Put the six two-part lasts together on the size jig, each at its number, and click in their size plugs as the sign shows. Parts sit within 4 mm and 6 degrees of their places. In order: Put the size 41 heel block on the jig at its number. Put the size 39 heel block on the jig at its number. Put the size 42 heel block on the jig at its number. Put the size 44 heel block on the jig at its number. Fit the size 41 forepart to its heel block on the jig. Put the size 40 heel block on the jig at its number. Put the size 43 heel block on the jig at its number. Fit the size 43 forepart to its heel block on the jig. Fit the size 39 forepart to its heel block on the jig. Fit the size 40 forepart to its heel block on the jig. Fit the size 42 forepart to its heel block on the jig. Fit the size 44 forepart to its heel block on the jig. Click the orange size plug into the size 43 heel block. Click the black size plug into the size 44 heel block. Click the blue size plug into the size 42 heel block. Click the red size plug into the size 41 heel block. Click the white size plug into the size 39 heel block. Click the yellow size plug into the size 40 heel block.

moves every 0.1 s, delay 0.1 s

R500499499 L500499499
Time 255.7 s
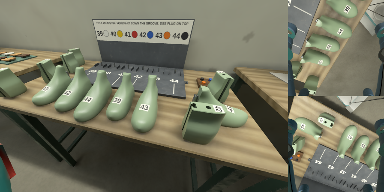C537 R530464293500600500416500554126t500427623i572500623m500572623r428500623e580424242 L457476334499600500585500448126t500573623i573500623m500427623r427500623e392436308 E532536

R499496499e503509507 L500496499e500504504
R499488499e506519517 L500489499e500506510
R500481500e504518520 L499482500e500504513
R501479501e501512518 L499480500e501501512
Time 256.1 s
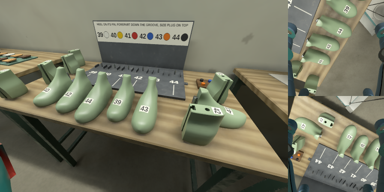C537 R530464292500600500416500554126t500427623i572500623m500572623r428500623e581434247 L457476334499600500585500448126t500573623i573500623m500427623r427500623e392441311 E532536

R500482499e498511515 L500482499e503502512
R499490499e497511510 L500489499e504509512
Re498507505 Le503512508
hold
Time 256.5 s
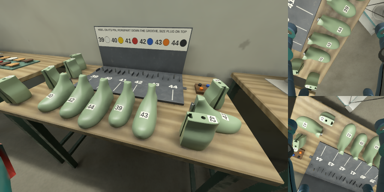C537 R530465293500600500416500554126t500427623i572500623m500572623r428500623e581443252 L457476334499600500585500448126t500573623i573500623m500427623r427500623e393449316 E532536

hold
hold
hold
E495506
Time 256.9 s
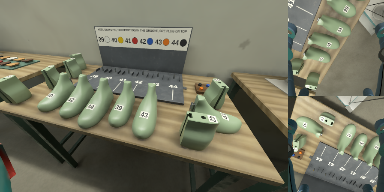C537 R530464293500600500416500554126t500427623i572500623m500572623r428500623e580443252 L457476334499600500585501448126t500573623i573500623m500427623r427500623e393449316 E532536

E484519
E476529
E479525
hold
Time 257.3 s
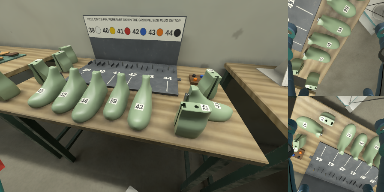C542 R525462295500600500412500547126t500427623i572500623m500572623r428500623e578441258 L449474331499600500589501454126t500573623i573500623m500427623r427500623e387447308 E528542

hold
hold
hold
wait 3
R500499499501500500500
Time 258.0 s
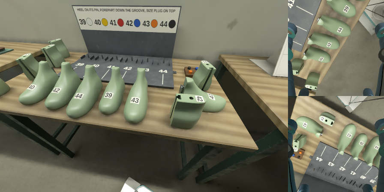C544 R524462296500600500411500546126t500427623i572500623m500572623r428500623e578440260 L448473330499600500590501456126t500573623i573500623m500427623r427500623e385447306 E527543

R500499502502502500500
R501500506504504500500
R501502510507506500500
R502503513509509500500e506497497
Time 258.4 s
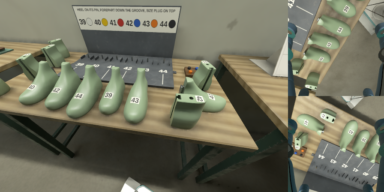C544 R524463299500600506414497551126t500427623i572500623m500572623r428500623e579440260 L448473330499600500590501456126t500573623i573500623m500427623r427500623e385447306 E527543

R504502517511511501500e507495496
R505502522514512501500e508496496
R507502525516513501500e509496495
R509501528518513502500e511495494
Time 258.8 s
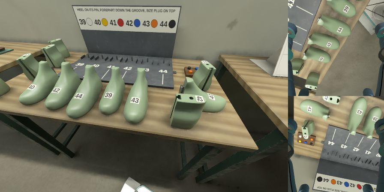C544 R528464310503596529426482565126t500427623i572500623m500572623r428500623e582438258 L448473330499600500590501456126t500573623i573500623m500427623r427500623e385447306 E527543

R511499531521513503500e512495494
R513496533523512503500e513494492
R515494534524511504500e514493491
R516491533525510505500e515493490
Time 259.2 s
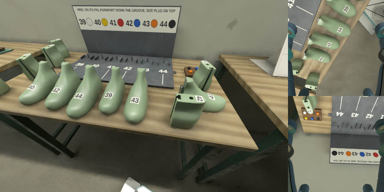C544 R533463324506583556438459567126t500427623i572500623m500572623r428500623e588436254 L448473330499600500590501456126t500573623i573500623m500427623r427500623e385447306 E527543

R516489531526507506500e516493489
R515489528526504506500e517494488
R514488524525500506500e517494487
R512489519523496507500e518494485
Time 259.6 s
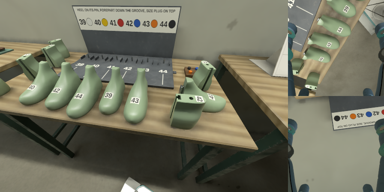C544 R541457339502552585448428546126t500427623i572500623m500572623r428500623e595433249 L447474330499600500590501456126t500573623i573500623m500427623r427500623e385447306 E527543

R509492512520492507500e518494484
R506493505518487505500e520495482
R501486498519481498500e523501483
R497478492521476491500e526507483
